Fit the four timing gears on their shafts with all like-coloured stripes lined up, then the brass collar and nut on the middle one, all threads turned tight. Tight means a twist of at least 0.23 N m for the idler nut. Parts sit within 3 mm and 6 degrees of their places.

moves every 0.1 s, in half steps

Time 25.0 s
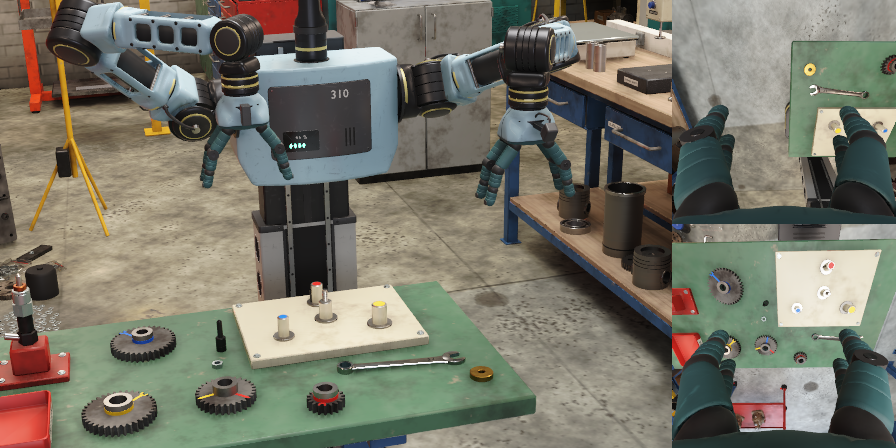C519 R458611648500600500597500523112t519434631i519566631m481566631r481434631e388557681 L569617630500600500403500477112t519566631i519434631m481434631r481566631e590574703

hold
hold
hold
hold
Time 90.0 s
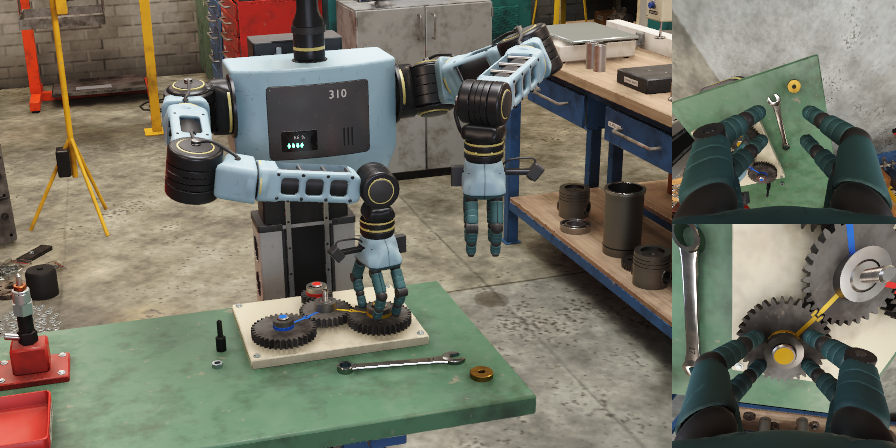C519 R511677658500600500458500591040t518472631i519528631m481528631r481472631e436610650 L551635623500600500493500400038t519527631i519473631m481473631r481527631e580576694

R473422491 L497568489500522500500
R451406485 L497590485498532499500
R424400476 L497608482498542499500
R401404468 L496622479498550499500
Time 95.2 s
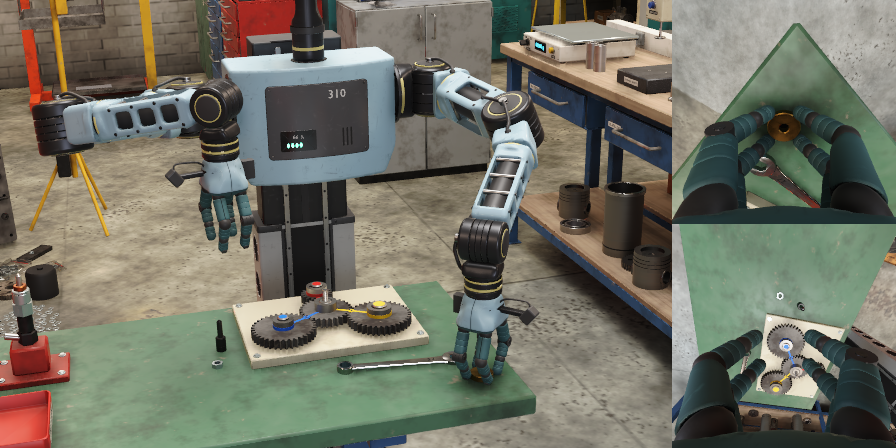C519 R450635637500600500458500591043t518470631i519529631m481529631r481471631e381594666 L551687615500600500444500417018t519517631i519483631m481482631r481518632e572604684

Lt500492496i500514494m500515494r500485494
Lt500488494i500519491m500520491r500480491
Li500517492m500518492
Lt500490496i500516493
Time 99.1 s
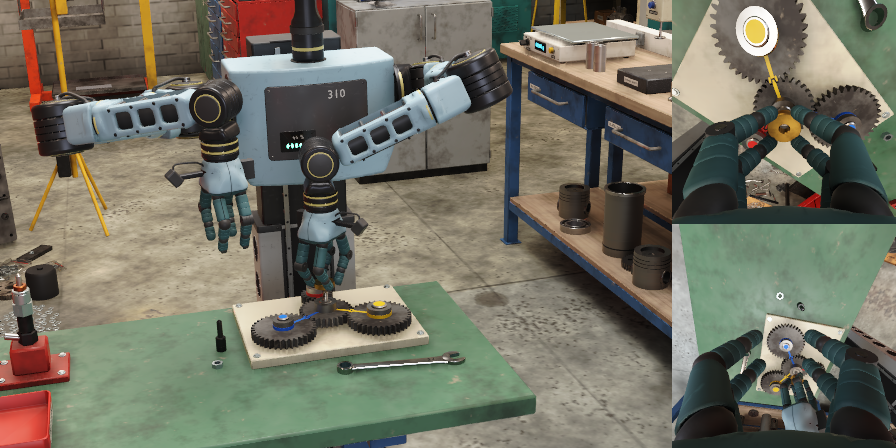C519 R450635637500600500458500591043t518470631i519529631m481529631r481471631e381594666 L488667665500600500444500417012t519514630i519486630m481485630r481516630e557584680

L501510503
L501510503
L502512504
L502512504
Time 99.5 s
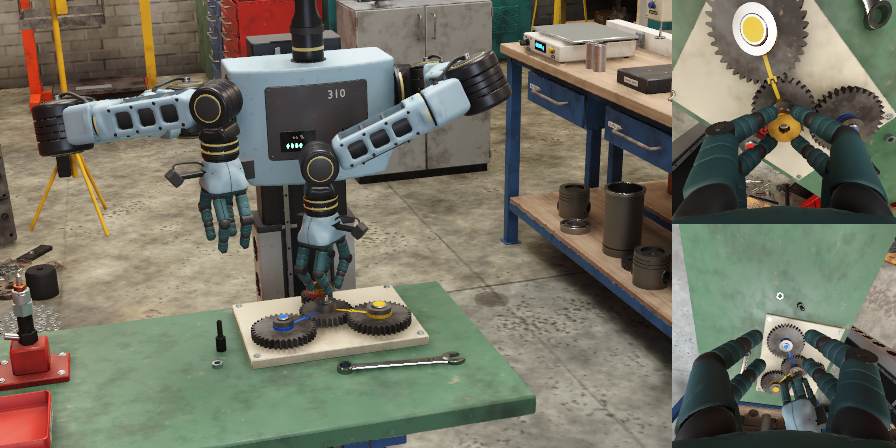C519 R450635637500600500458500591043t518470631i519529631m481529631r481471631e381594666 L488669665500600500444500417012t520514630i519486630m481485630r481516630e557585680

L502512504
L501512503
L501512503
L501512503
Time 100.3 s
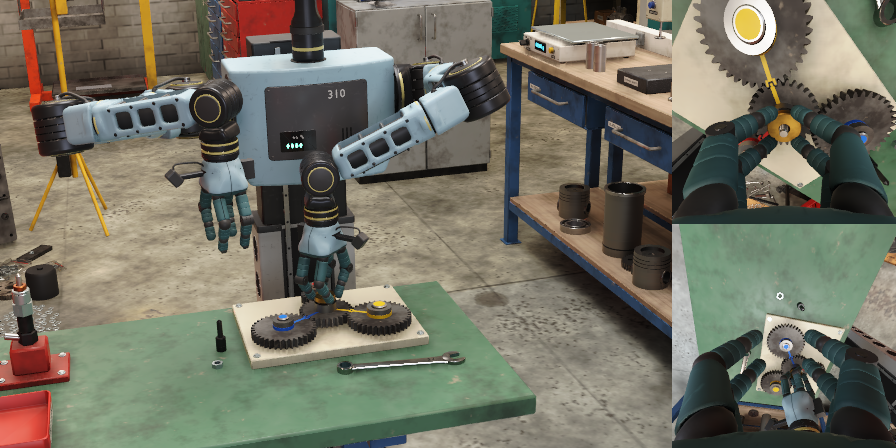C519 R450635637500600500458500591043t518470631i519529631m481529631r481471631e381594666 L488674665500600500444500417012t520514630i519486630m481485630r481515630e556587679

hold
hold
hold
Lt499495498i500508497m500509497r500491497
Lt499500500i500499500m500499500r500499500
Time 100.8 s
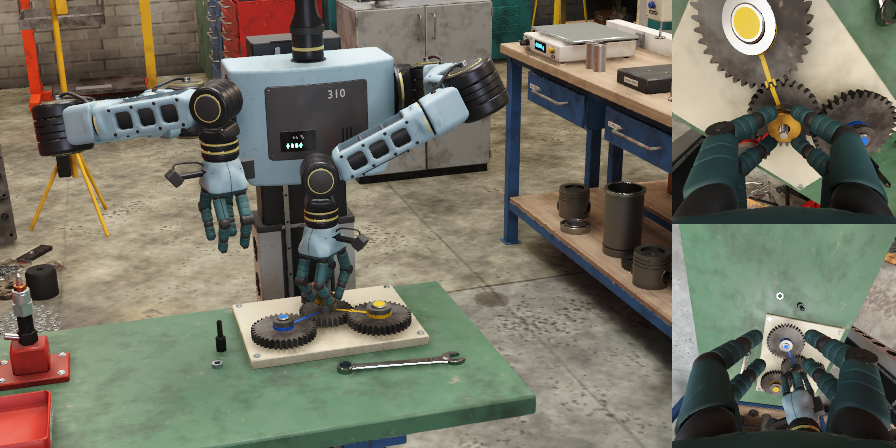C519 R450635637500600500458500591043t518470631i519529631m481529631r481471631e381594666 L488674665500600500444500417013t520514630i519486630m481485630r481516630e556587679

Lt500502500i500498500m500498500r500502500
Lt500504500i500497500m500497500r500504500
Lt500504500i500497500m500497500r500504500
Lt500503500
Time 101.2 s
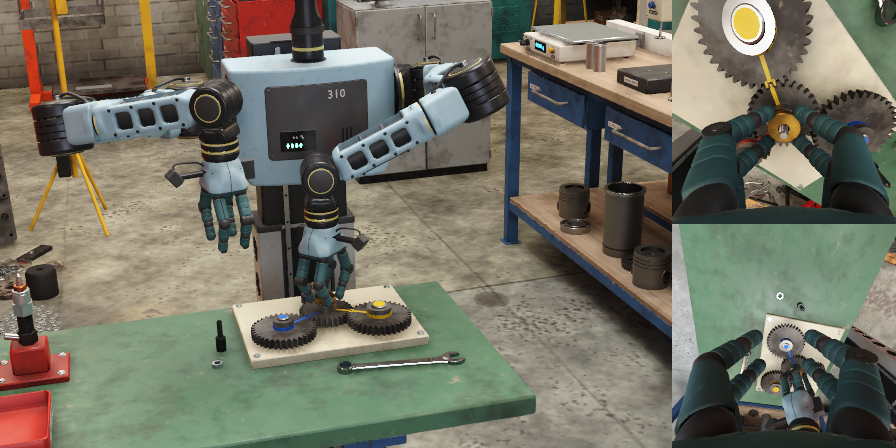C519 R450635637500600500458500591043t518470631i519529631m481529631r481471631e381594666 L488674665500600500444500417019t519518630i519483630m481482630r481518630e556587679

Li500498500
Lt500502500i500498500m500499500r500501500
Lt500503500i500497500m500498500r500502500
Lt499503501i500497501m500498501
Lm500498501
hold
Lm500499500r500501500
hold
R501502503500504500500t500505500i500496500m500495500r500505500 L502496504
R497518498500518500500 L503480502
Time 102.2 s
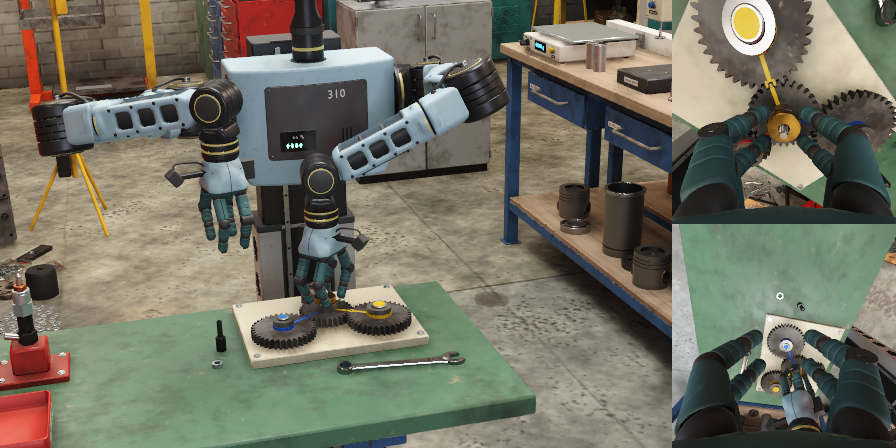C519 R450635637500600500458500591041t518471631i519529631m481529631r481471631e381594666 L488674665500600500444500417030t518523631i519477631m481477631r481523631e556587679

R493538491500538500500t500505500i500496500m500495500r500505500 L508458502
R490558485500566500500t500505500i500496500m500495500r500505500 L519432499
R488568484499588502500i500496500 L536414498
R488572484499604502500t500503499i500496499m500495499r500504499 L562402492
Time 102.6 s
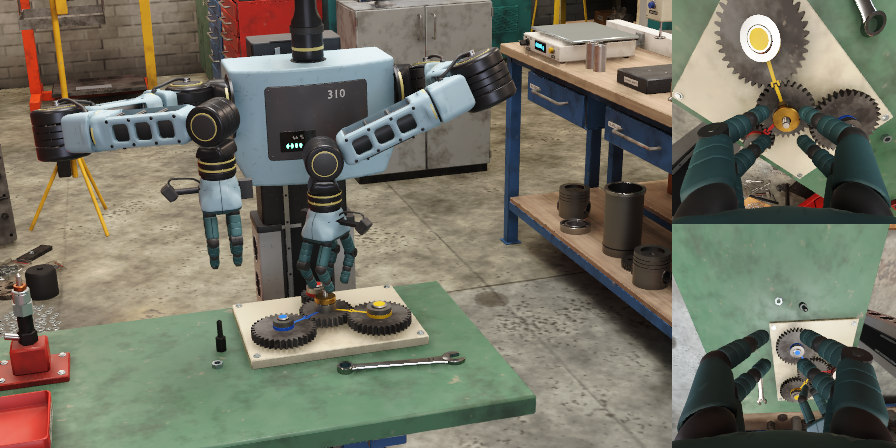C519 R448643635500600500488500599030t518478631i519524631m481522631r481477631e380597667 L490665665500600500444500417030t518523631i519477631m481477631r481523631e560582681

R488570484499608502500t500510497i500486496m500485495r500514496 L587400490
R488566484499610502500t500501500i500499500m500499500r500501500 L609406487
R490564485500612500500i500501501m500503501r500498501e497514501 L622414486
R489562487498612499500 L630424483
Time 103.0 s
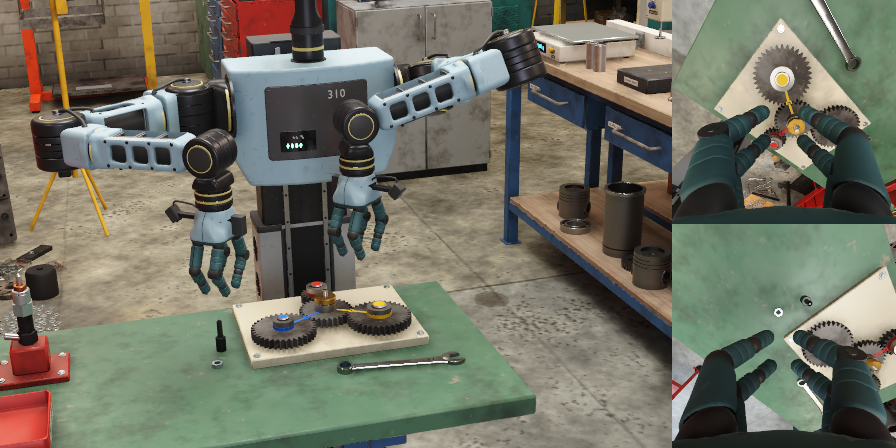C519 R446655632500600500549500587021t518481631i519518630m481517630r481482630e379601668 L506649662500600500444500417030t518523631i519477631m481477631r481523631e576576690

R489562487499612502500 L635432484
R487564486499612502500t500499500 L627440484
R487568486499610502500 L614448488e562496569
R488574484498608499500 L594458490
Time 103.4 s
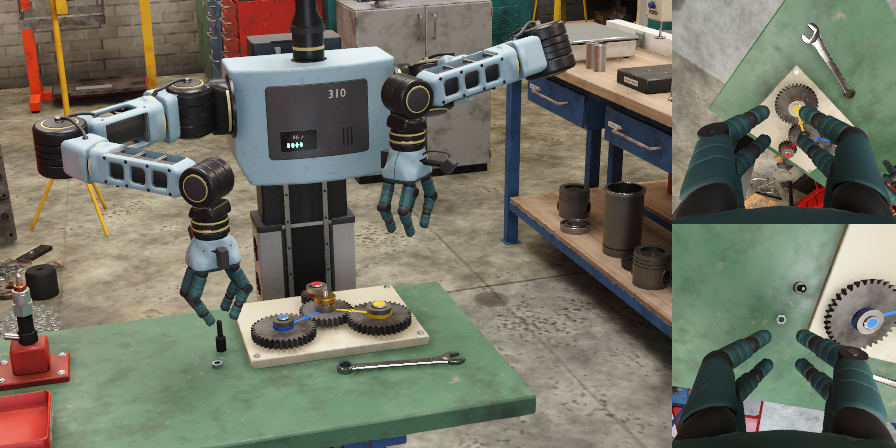C519 R444666629500600500591500540025t518479631i519520631m481521631r481479631e379604668 L527639659499600500444500417030t518523631i519477631m481477631r481523631e590576703

R487578486498600499500 L572468491
R490572489500574500500 L546480497
R492560493500546500500
R495538497 L509496501
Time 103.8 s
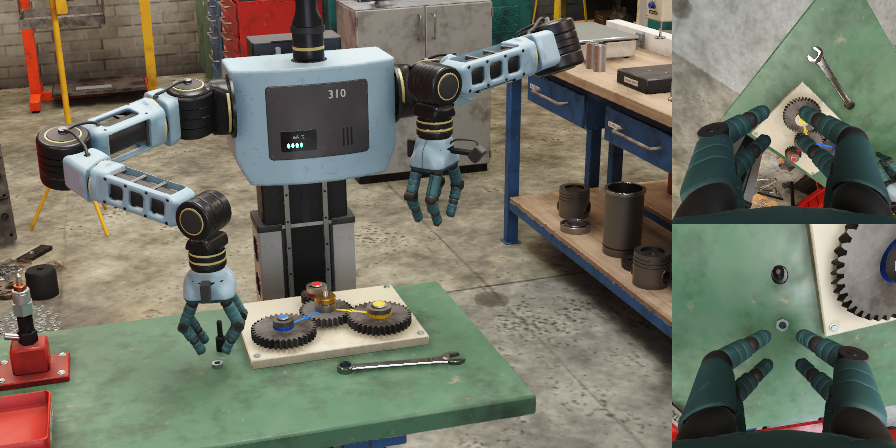C519 R443678626500600501600500495025t518479631i519521631m481521631r481479631e380608667 L536635658500600500444500417030t518523631i519477631m481477631r481523631e594576708

hold
hold
hold
hold
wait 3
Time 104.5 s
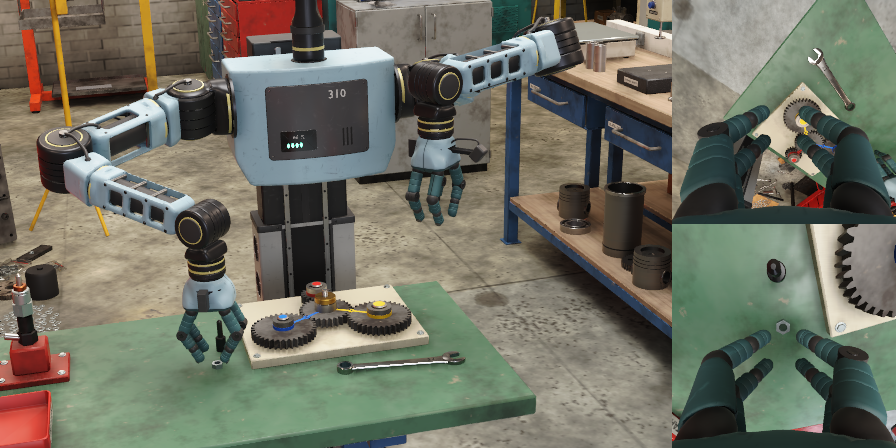C519 R442680626500600500600500491025t518479631i519521631m481521631r481479631e380609667 L537635658500600500444500417030t518523631i519477631m481477631r481523631e594576708

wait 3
R501502503499502502500
R499506502
R499510502500504500500
R499512502500504500500
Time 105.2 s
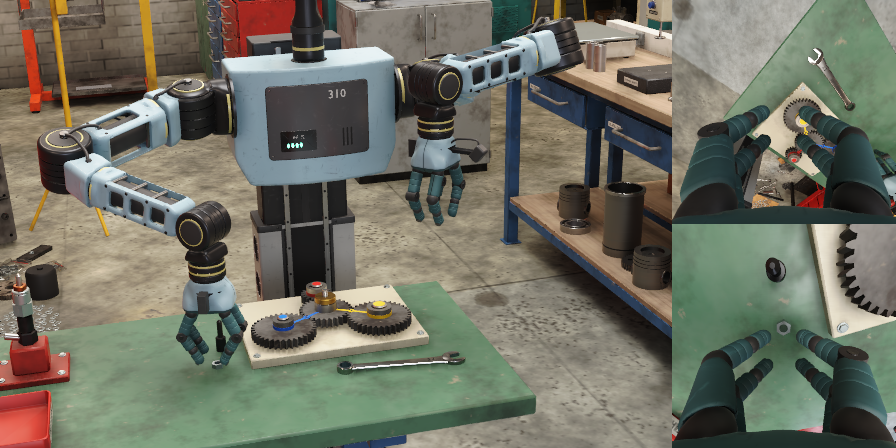C519 R442681626500600500600500490025t518479631i519521631m481521631r481479631e380609667 L537635658500600500444500417030t518523631i519477631m481477631r481523631e594576708

R499512502500504500500
R499512502500504500500
R499512502500504500500
R499512502500504500500
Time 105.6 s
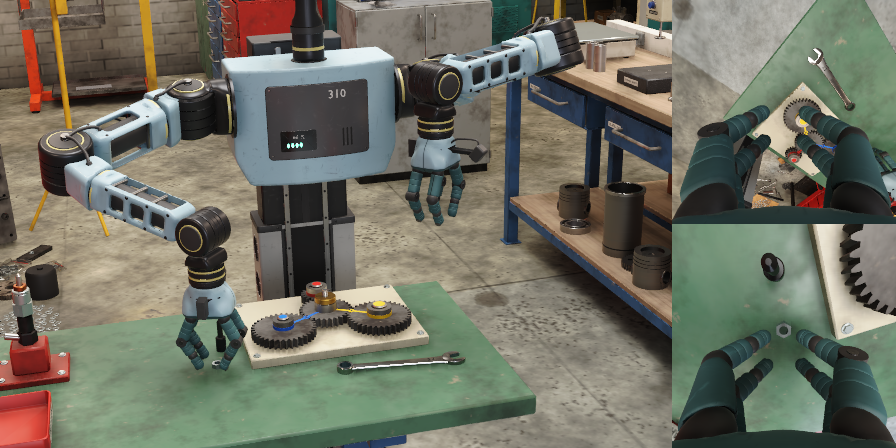C519 R442684626500600500599500488025t518479631i519521631m481521631r481479631e380610667 L537635658500600500444500417030t518523631i519477631m481477631r481523631e594576708

R499512502
R501512503
R502512501498502499500
R502512501
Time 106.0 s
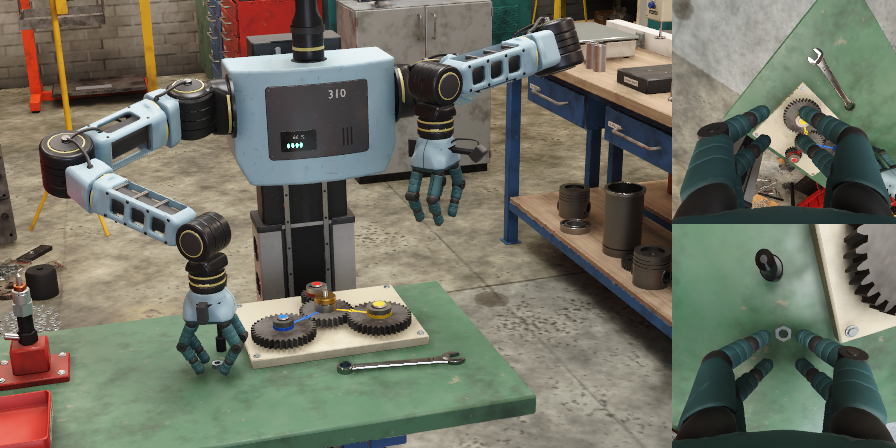C519 R442686626500600500599500487025t518479631i519521631m481521631r481479631e381610667 L537635658500600500444500417030t518523631i519477631m481477631r481523631e594576708

R499512502e505498496
R499514502
R499510502
R501498503
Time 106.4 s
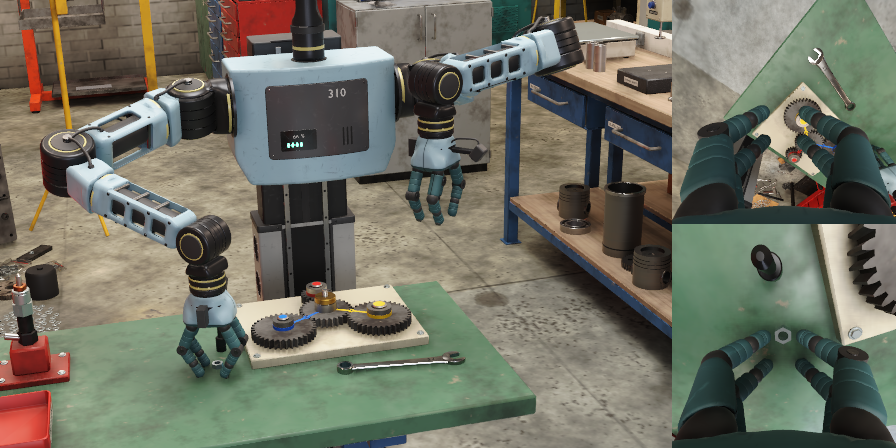C519 R442687626500600499599500486026t518479631i519521631m481521631r481479631e381610667 L537634658500600500444500417030t518523631i519477631m481477631r481523631e594575708

R499498502
hold
hold
hold
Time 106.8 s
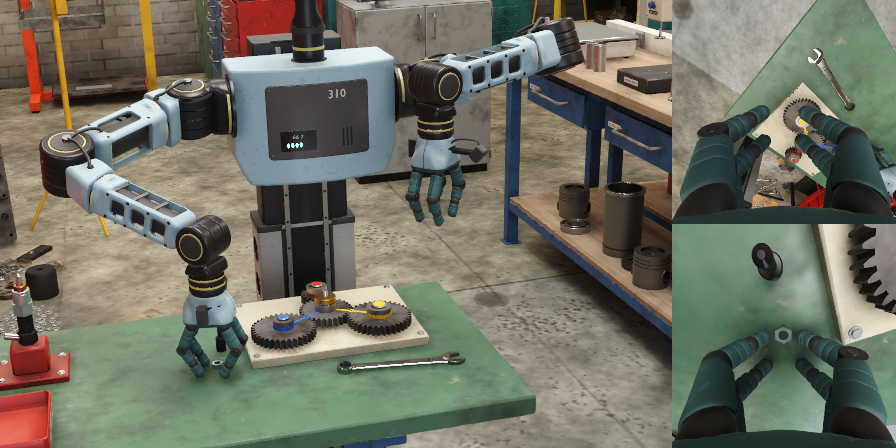C519 R442687626500600500599500486026t518479631i519521631m481521631r481479631e381610667 L537635658500600500444500417030t518523631i519477631m481477631r481523631e594576708

hold
Rt500505500i500496500m500495500r500505500
hold
Rt500505500i500496500m500495500r500505500
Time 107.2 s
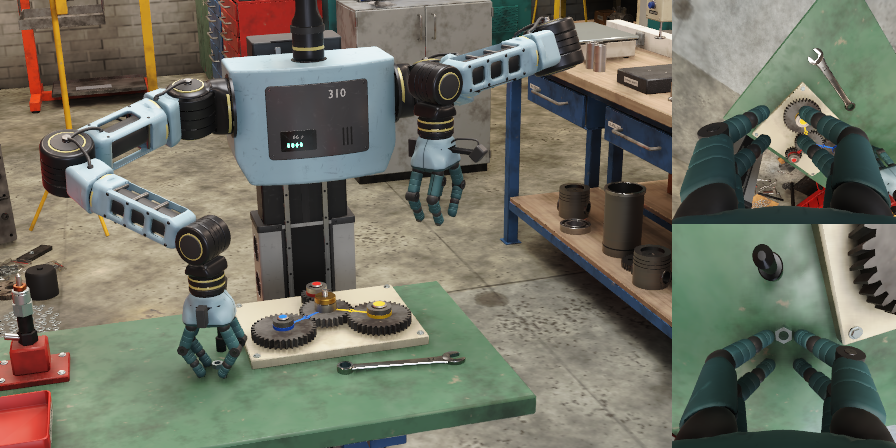C519 R442687626500600500599500486019t518483631i519518631m481517631r481483631e381610667 L537635658500600500444500417030t518523631i519477631m481477631r481523631e594575708

Rt500505500i500496500m500495500r500505500
Rt500505500i500496500m500495500r500505500
Rt500505500i500496500m500495500r500505500
Rt500499500i500501500m500495500r500505500
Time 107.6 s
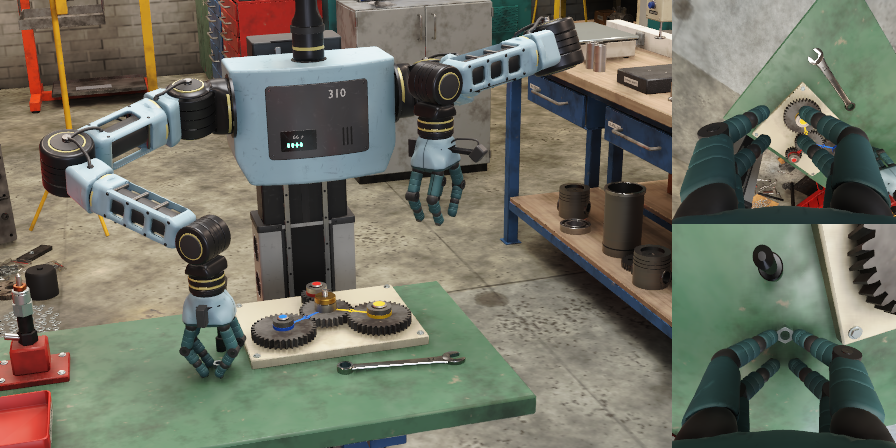C519 R442687626500600500599500486014t518486631i519516631m481513631r481487631e381610667 L537634658500600500444500417030t518523631i519477631m481477631r481523631e594575708

Rm500495500r500505500
Rm500495500r500505500
Rm500495500r500505500
Rt500502499i500498499m500499499r500501499
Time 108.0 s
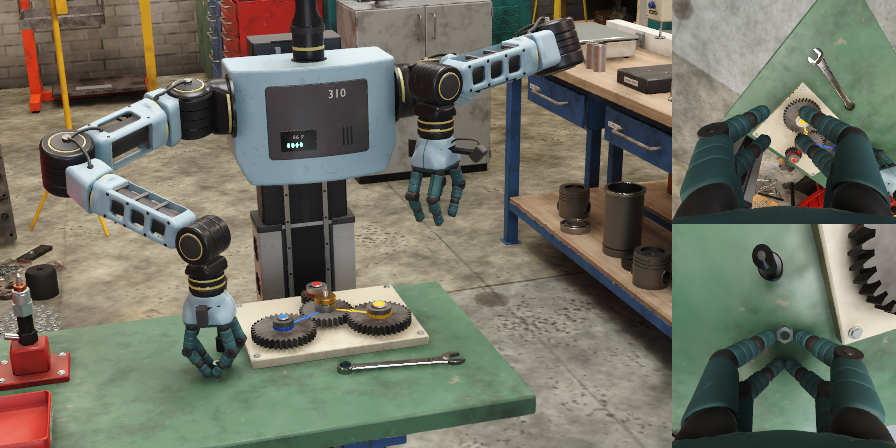C519 R442687626500600500599500486016t518485631i519517631m481507631r481493631e381610667 L537635658500600500444500417030t518523631i519477631m481477631r481523631e594576708

Rt500510496i500485494m500487493r500513493
Rt500518492i500473487m500476485r500524485
Rt500522489i500467481m500469479r500530479
Ri500469482m500471480r500529480
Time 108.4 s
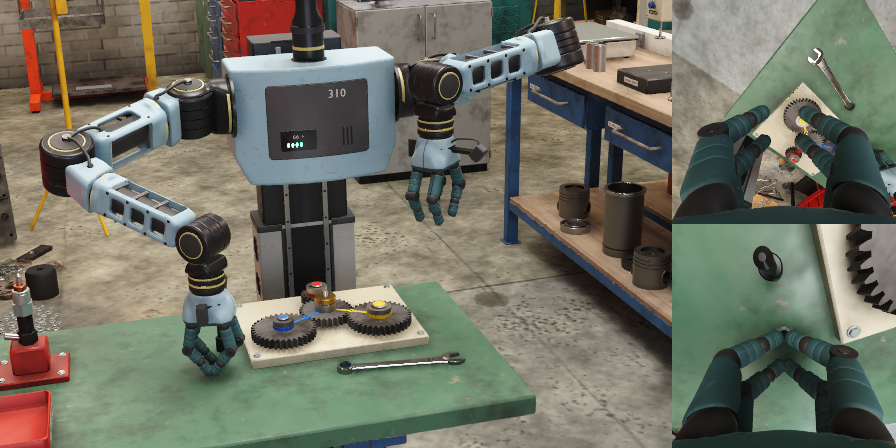C519 R442686626500600500599500486001t518492628i519509628m481505630r481495630e381610667 L537634658500600500444500417030t518523631i519477631m481477631r481523631e594575708

Rt500514493i500477487m500474483r500527483
Rt500515492i500476486m500473481r500528481
Rt500516491i500475485m500472480r500528480
Rr500529480
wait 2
R504486505
R508470507500494500500
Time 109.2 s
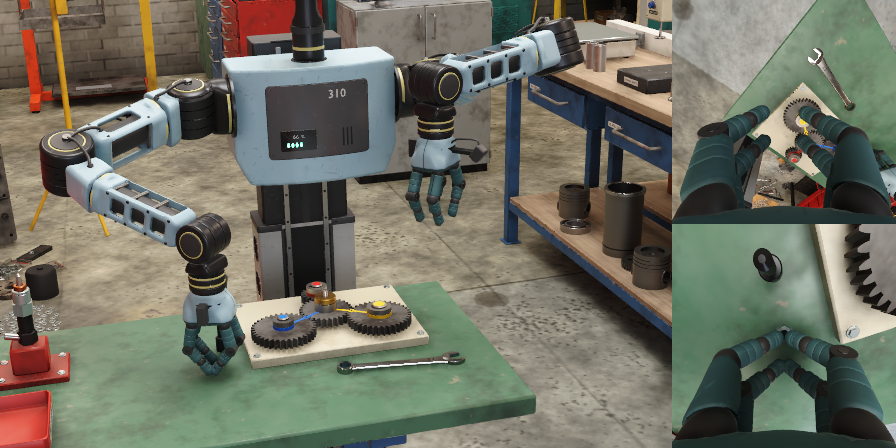C519 R442686626500600500599500486001t518492628i519509628m481505630r481495630e381610667 L537635658500600500444500417030t518523631i519477631m481477631r481523631e594576708

R515456514500464500500
R523452520500430500500
R528456523500404500500
R530464524500392500500
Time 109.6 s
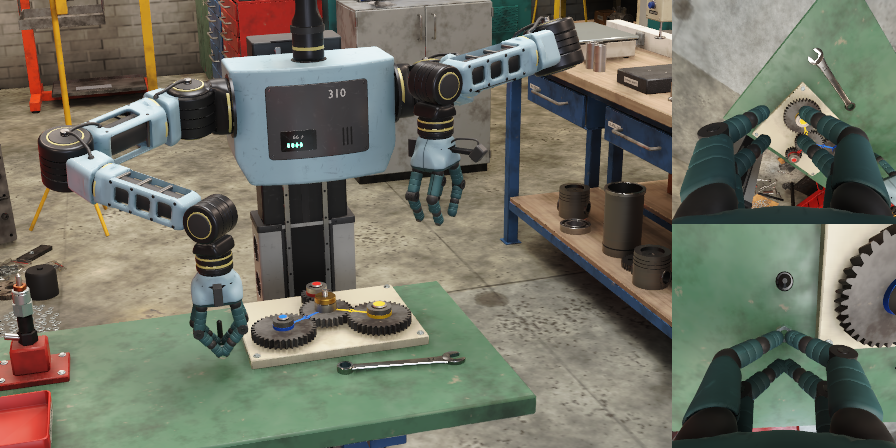C519 R446678629500600500597500525001t518492628i519509628m481505630r481495630e381608667 L537634658500600500444500417030t518523631i519477631m481477631r481523631e594575708

R530472524500388500500
R528478523500388500500
R526480522500388500500
R526482522500388500500e514492487
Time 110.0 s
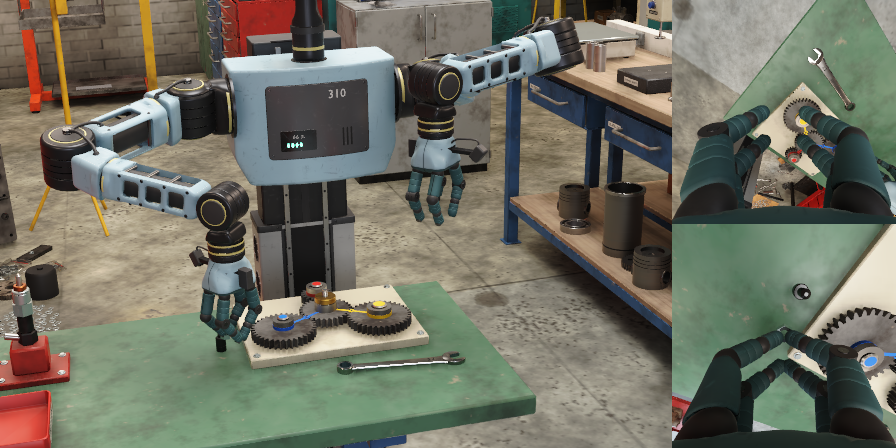C519 R450675632500600500563500578001t518492628i519509628m481505630r481495630e382607665 L537635658500600500444500417030t518523631i519477631m481477631r481523631e594575708

R526484522500386500500e514490487
R525486521500386500500e514488487
R523488520500386500500
R524488519501388498500
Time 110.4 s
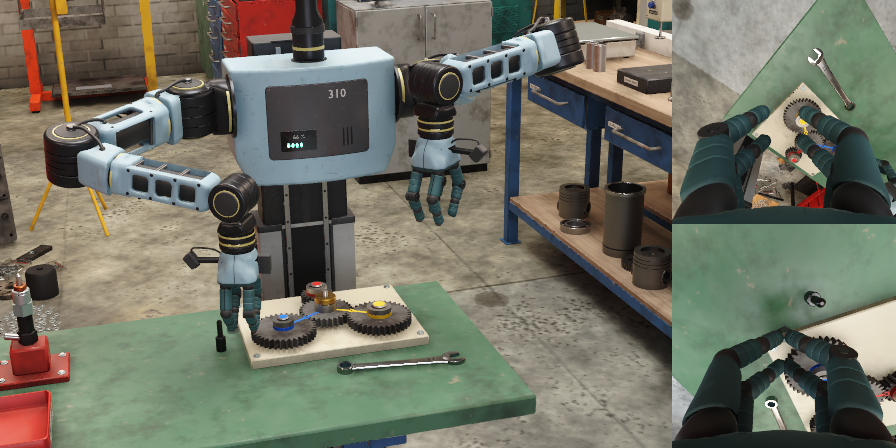C519 R454672635500600500502500600001t518492628i519509628m481505630r481495630e384605664 L537635658500600500444500417030t518523631i519477631m481477631r481523631e594576708

R524488519501388498500
R523488520501388498500
R523490520500386500500
R523490520498386499500
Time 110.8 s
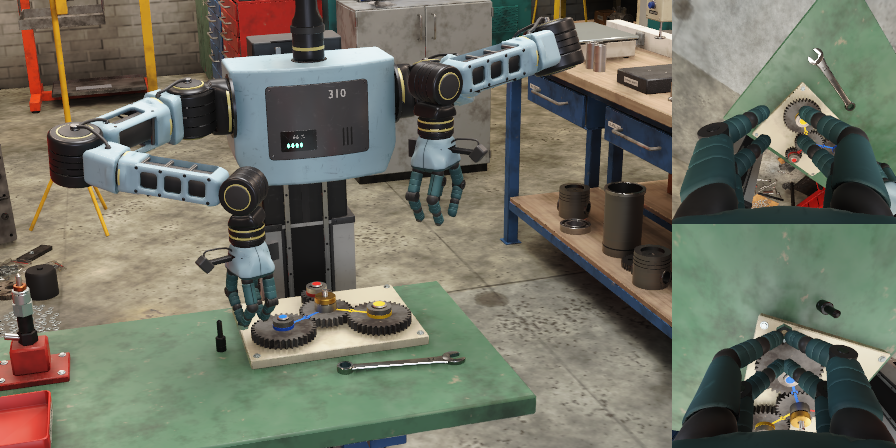C519 R458671638500600500441500581001t518492628i519509628m481505630r481495630e386605662 L537635658500600500444500417030t518523631i519477631m481477631r481523631e594576708

R523490520498386499500
R521490519501388498500e519490488
R521492519500388500500
R522492518500388500500
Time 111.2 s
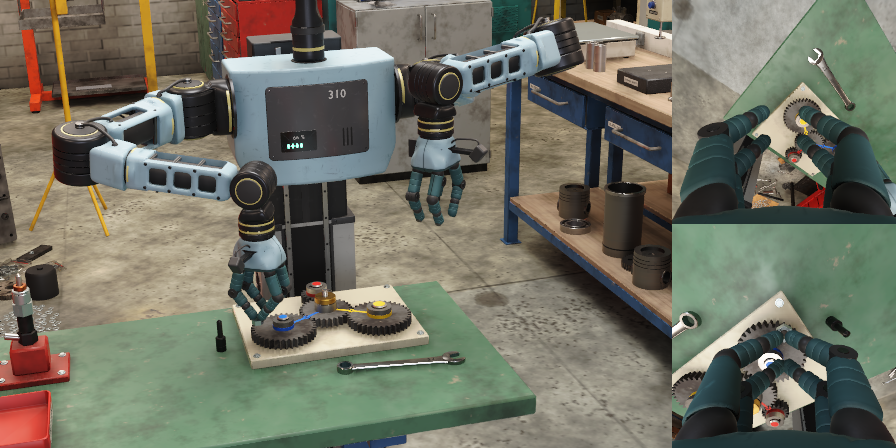C519 R462669641500600500404500529001t518492628i519509628m481505630r481495630e388604660 L537635658500600500444500417030t518523631i519477631m481477631r481523631e594576708

R521492519500386500500
R523492520501386498500
R523492520501386498500
R523492520501386498500
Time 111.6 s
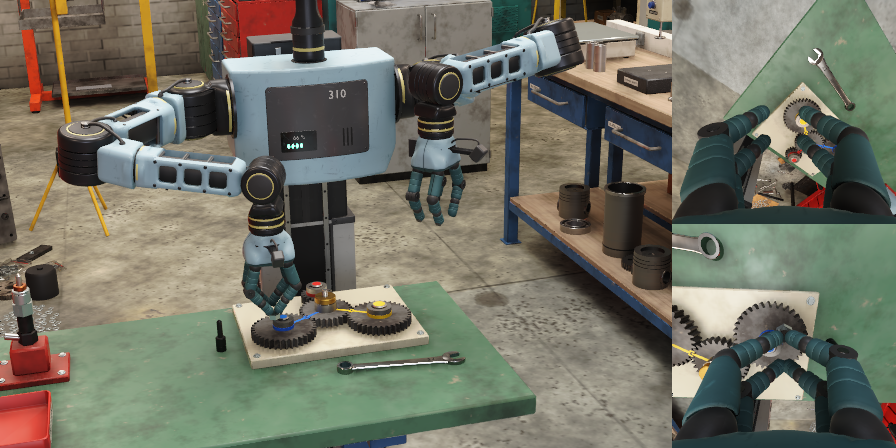C519 R466668644500600501406500465001t518492628i519509628m481505630r481495630e391603658 L537635658500600500444500417030t518523631i519477631m481477631r481523631e594576708

R523492520499386497500e520488489
R521492519499388497500e522490490
R523492520498388499500
R524492519500388500500
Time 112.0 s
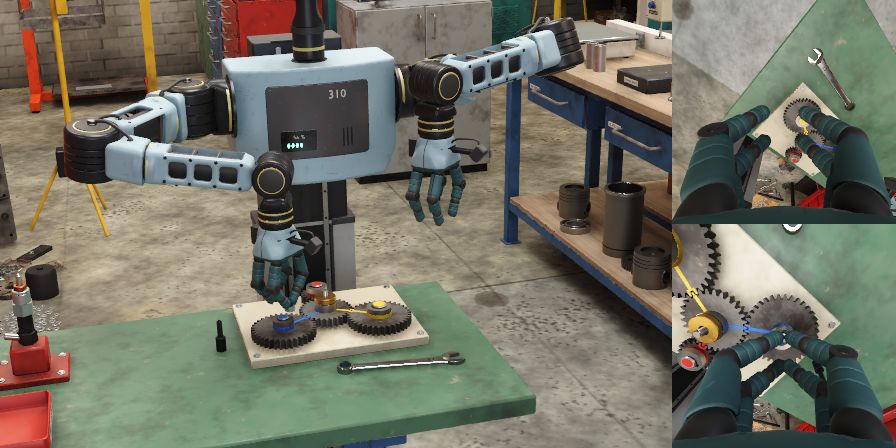C519 R470667647500600500447500415001t518492628i519509628m481505630r481495630e394602657 L537634658500600500444500417030t518523631i519477631m481477631r481523631e594576708

R524492519500386500500
R525492521501386498500
R525492521501386498500
R526494522501386498500
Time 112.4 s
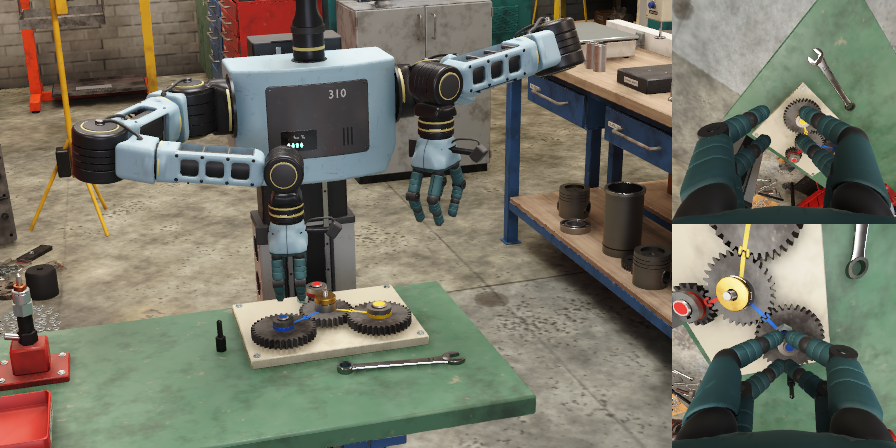C519 R474666650500600500510500400001t518492628i519509628m481505630r481495630e398602655 L537635658500600500444500417030t518523631i519477631m481477631r481523631e594576708

R526494522500388500500e526490487
R528494523500388500500
R529494526500388500500
R532494528501386498500
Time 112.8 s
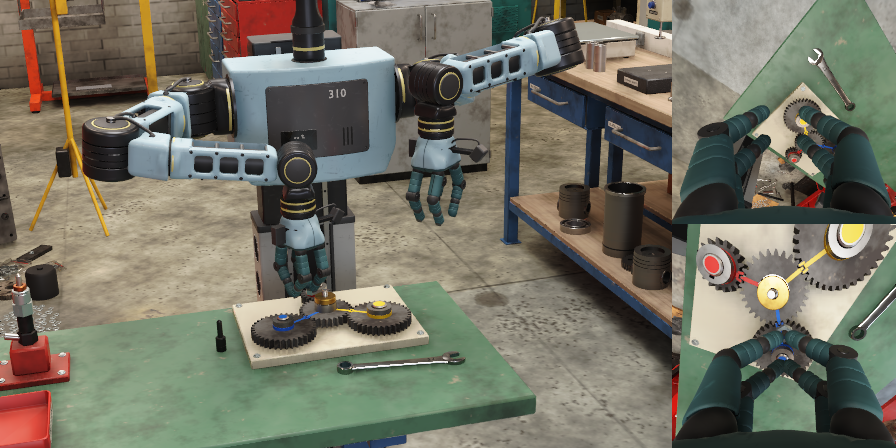C519 R479665654499600500568501426001t518492628i519509628m481505630r481495630e403601653 L537635658500600500444500417030t518523631i519477631m481477631r481523631e594576708

R536496530501386498500
R537498531501390498500
R536506530501414498500
R529512526498440499500
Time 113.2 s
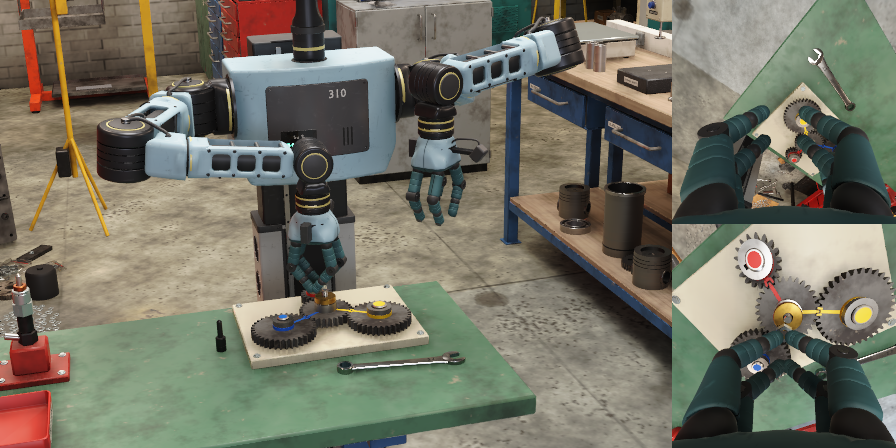C519 R485665659500600500597500475001t518492628i519509628m481505630r481495630e409601651 L537635658500600500444500417030t518523631i519477631m481477631r481523631e594576708

R519512518498468499500
hold
hold
R499500502
hold
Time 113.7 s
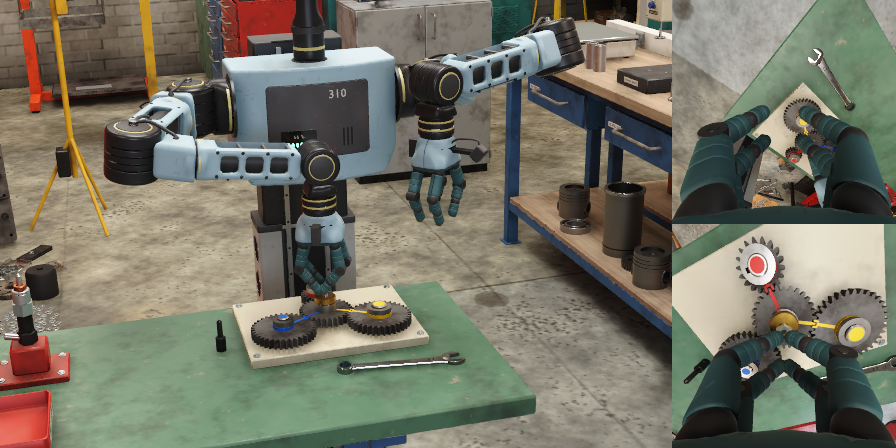C519 R487667660500600500599500485001t518492628i519509628m481505630r481495630e412602650 L537635658500600500444500417030t518523631i519477631m481477631r481523631e594576708

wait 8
R497500501
hold
hold
hold
hold
R499500502
R498502503
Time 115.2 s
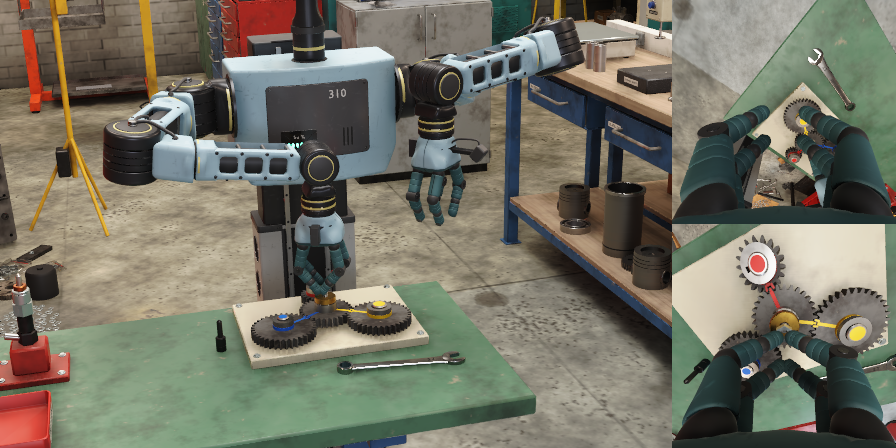C519 R487667660500600500599500485001t518492628i519509628m481505630r481495630e412602650 L537635658500600500444500417030t518523631i519477631m481477631r481523631e594576708

R498506503
R498508503
R499510502
R499512502
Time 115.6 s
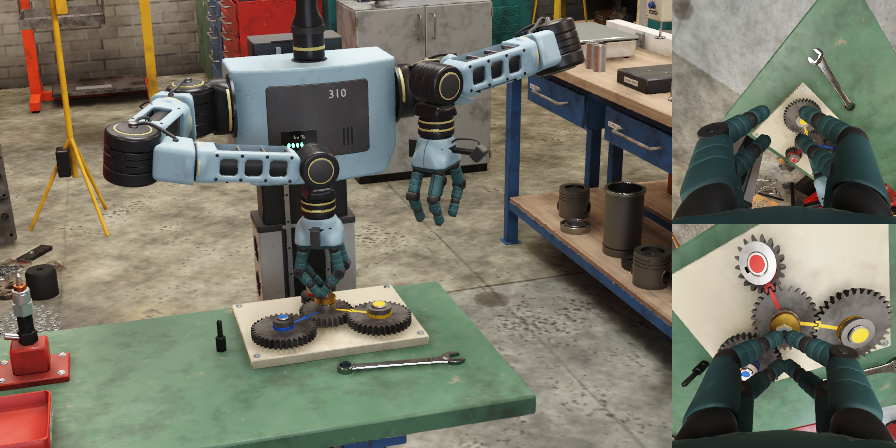C519 R487668660500600500599500485001t518492628i519509628m481505630r481495630e412602650 L537635658500600500444500417030t518523631i519477631m481477631r481523631e594576708

R499512502
R497510501
R497506501
R499500502
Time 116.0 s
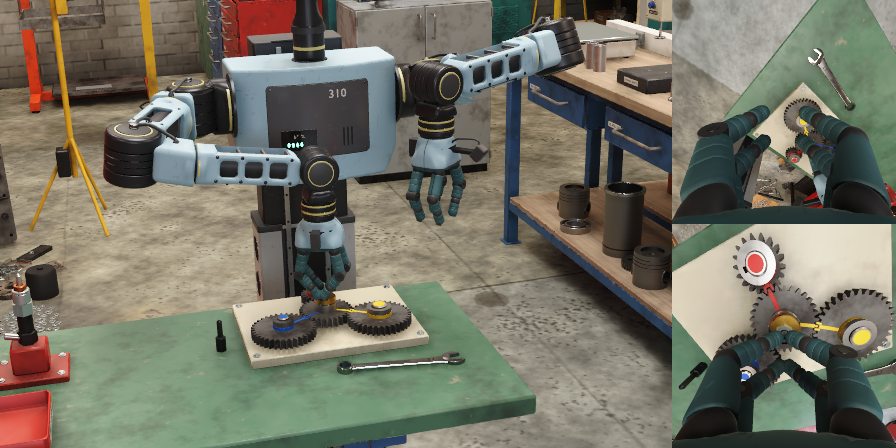C519 R487669660500600500599500485001t518492628i519509628m481505630r481495630e412603650 L537634658500600500444500417030t518523631i519477631m481477631r481523631e594576708

hold
hold
hold
hold
R496500502500516500500
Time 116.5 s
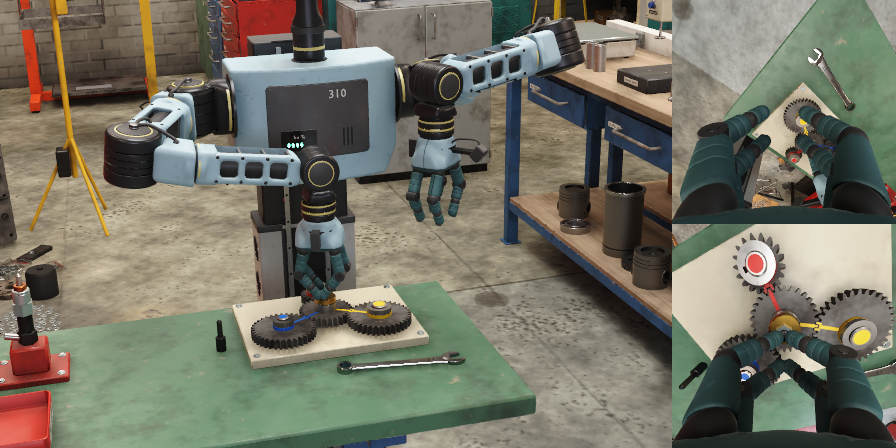C519 R487669660500600500599500485001t518492628i519509628m481505630r481495630e412603650 L537635658500600500444500417030t518523631i519477631m481477631r481523631e594576708

R494500503500538500500
R487500506500578500500t500515492i500476485m500473481r500528481
R482500510500614500500
R481500517499640502500
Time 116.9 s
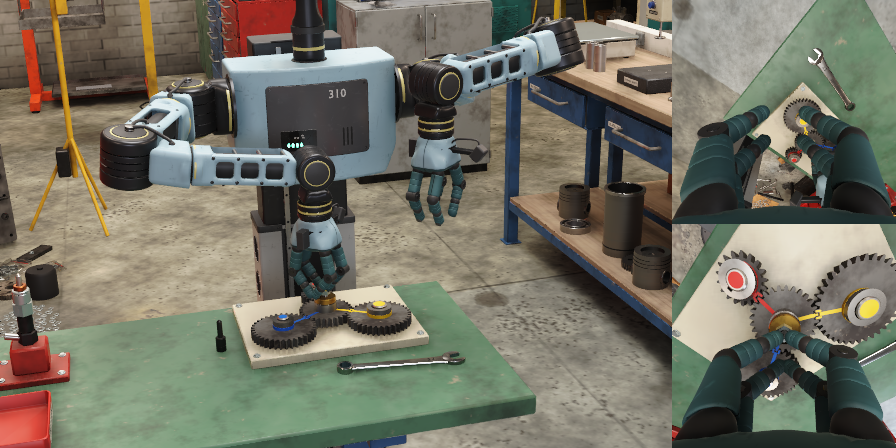C519 R485669661500600500582500442001t518492628i519509628m481505630r481495630e410604651 L537635658500600500444500417030t518523631i519477631m481477631r481523631e594576708

R483500520499650502500i500477486m500473482r500527482
R489500523499654502500
R494500526500656500500
R498500527500656500500e504510500
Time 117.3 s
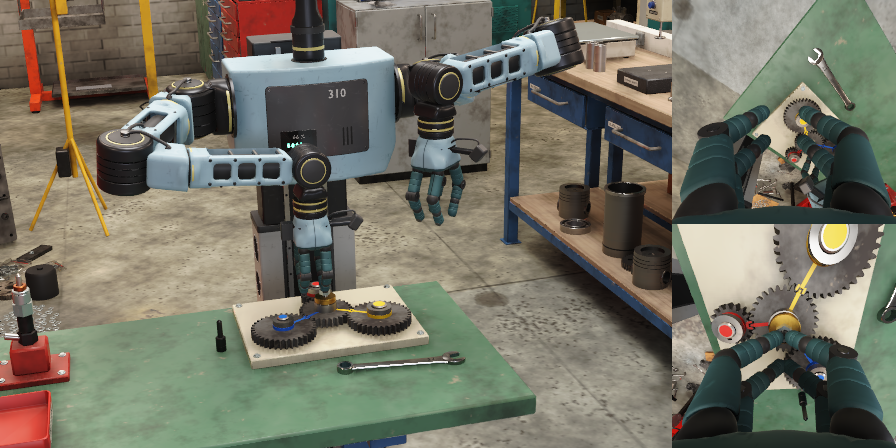C519 R483669664500600499519499402001t518492628i519509628m481505630r481495630e409606651 L537634658500600500444500417030t518523631i519477631m481477631r481523631e594576708

R504500525502656501500e510508499
R509500524502656501500
R515500522500656500500
R519500518500656500500
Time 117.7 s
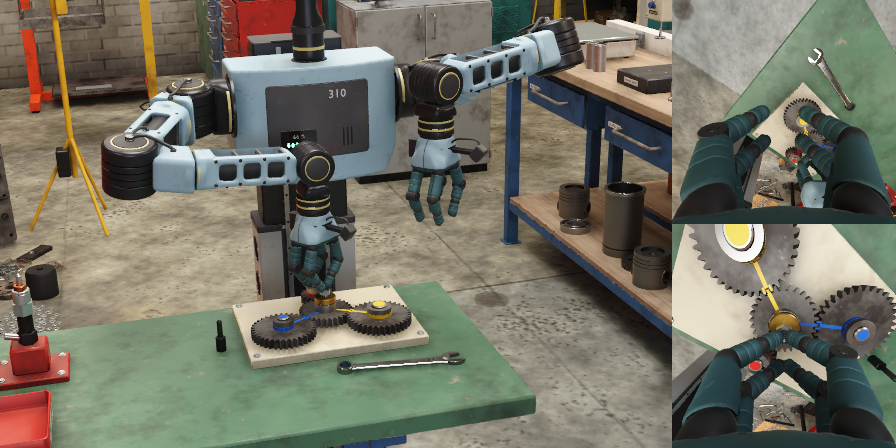C519 R484669669500600500427500432001t518492628i519509628m481505630r481495630e410608651 L537635658500600500444500417030t518523631i519477631m481477631r481523631e594576708

R522500513500656500500
R524500507500656500500
R525500501500656500500
R524500495500654500500
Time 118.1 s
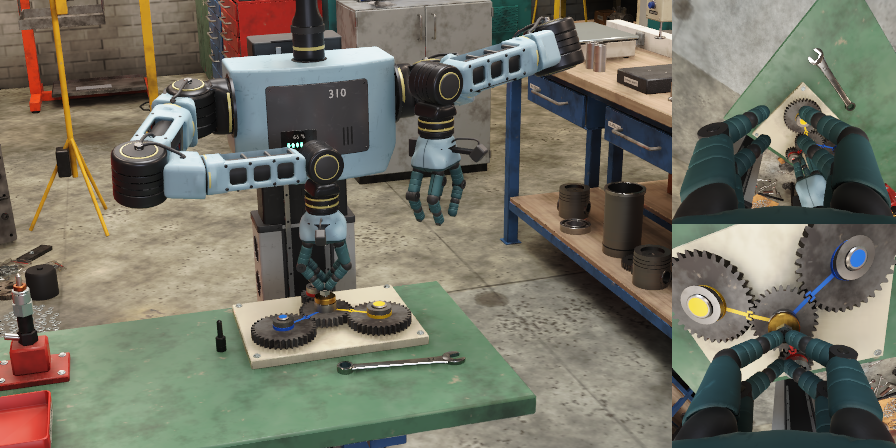C519 R488669670500600500401500514001t518492628i519509628m481505630r481495630e414611651 L537634658500600500444500417030t518523631i519477631m481477631r481523631e594576708

R522500490500654500500
R520500486500656500500
R516500481499656502500
R510500478499656502500e506512501
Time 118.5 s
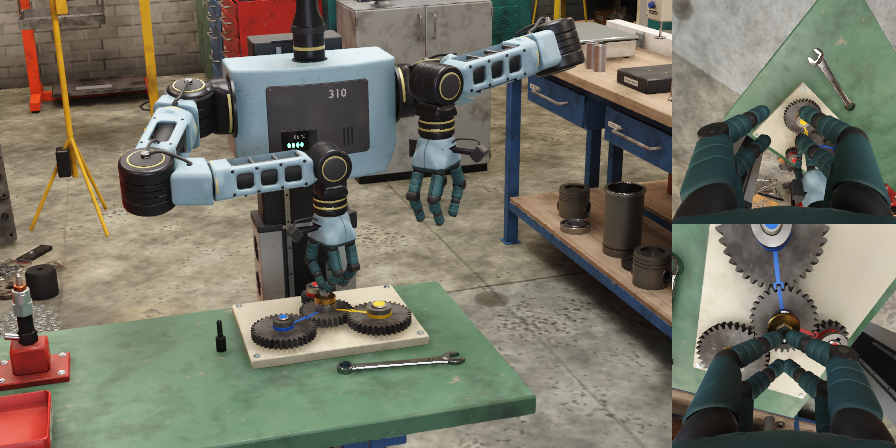C519 R492670667500600501448499586001t518492628i519509629m481505630r481495630e417615651 L537635658500600500444500417030t518523631i519477631m481477631r481523631e594576708

R506500478499654502500
R500500477498654499500
R494500475498656499500
R490500478498656499500
